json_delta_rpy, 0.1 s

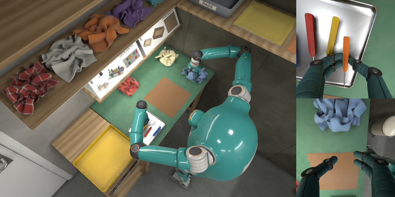R 392 -356 143, 0 1 -100, -100 -1 -1, 39, tips 0 -29 145, 12 28 147, -12 28 147. L 480 122 21, -1 0 -100, 99 15 -1, 11, tips 0 14 145, 12 -14 146, -12 -14 146. Base. Camera 65 607 1422, 31 -41 -86, -78 -62 1

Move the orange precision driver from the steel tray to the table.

{"right": {"grip": 0.32}, "left": {"position": {"x": -0.8, "y": -3.3, "z": 11.1}, "grip": 0.00}}
